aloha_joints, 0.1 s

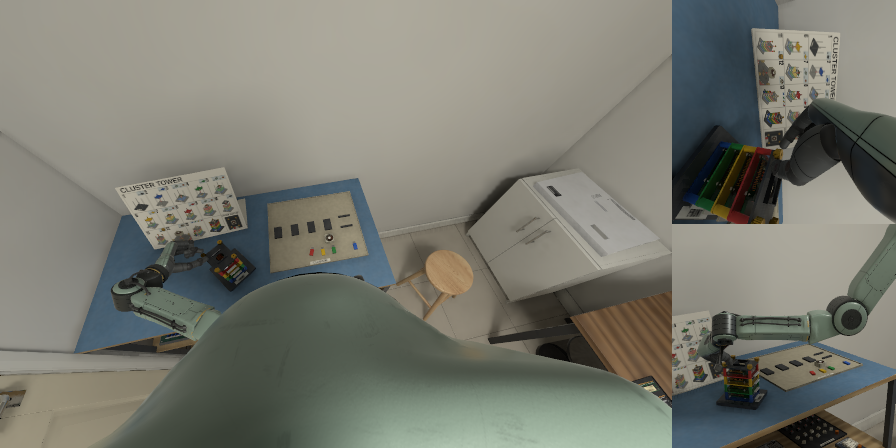R joints -60 29 64 -55 -80 21, 544 417 157, 33 -63 -70, 89 46 1, 11, tips 19 35 148, 21 77 150, 8 52 89, -13 49 80. Torso joints 826. Base. Camera 97 -15 941, 52 -11 -85, -20 -98 0
[-1.049, 0.500, 1.117, -0.962, -1.395, 0.359, 0.09, 0.019, 0.035, 0.148, 0.021, 0.077, 0.150, 0.008, 0.052, 0.089, -0.013, 0.049, 0.080, 0.826, 0.000, 0.000, 0.000]

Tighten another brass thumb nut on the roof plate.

[-1.048, 0.497, 1.120, -0.962, -1.392, 0.357, 0.09, 0.020, 0.035, 0.148, 0.021, 0.078, 0.149, 0.007, 0.052, 0.089, -0.014, 0.049, 0.080, 0.826, 0.000, 0.000, 0.000]
